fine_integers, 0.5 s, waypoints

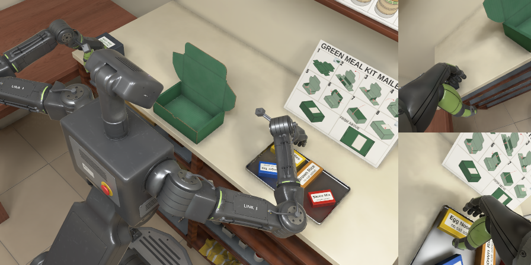R 559 -234 902, 0 0 -100, 100 -4 0, 69, tips 15 5 124, 21 89 125, 4 89 125, -12 90 121, -27 89 109. L 279 477 1000, 0 -1 -100, -100 -5 0, 70, tips 15 -4 125, 21 -89 125, 4 -89 125, -13 -89 122, -27 -88 110. Base. Camera -383 -637 2084, 49 43 -76, 70 -72 5
55893,-23396,90200,-22662,-21706,44,6924,1499,482,12437,2131,8926,12530,415,8885,12500,-1213,8974,12112,-2745,8942,10912,27910,47698,100034,22721,-21572,131,6994,1452,-427,12482,2108,-8933,12546,373,-8910,12544,-1271,-8947,12161,-2674,-8781,10953,0,0,0

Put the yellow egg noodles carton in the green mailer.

56000,-23410,87653,-22704,-21766,-105,6948,1504,453,12436,2127,8878,12526,418,8902,12502,-1211,8991,12112,-2780,9125,10845,27901,47634,100099,22693,-21586,161,7000,1456,-417,12481,2105,-8952,12545,379,-8892,12546,-1267,-8965,12161,-2770,-9136,10817,33,-60,-1
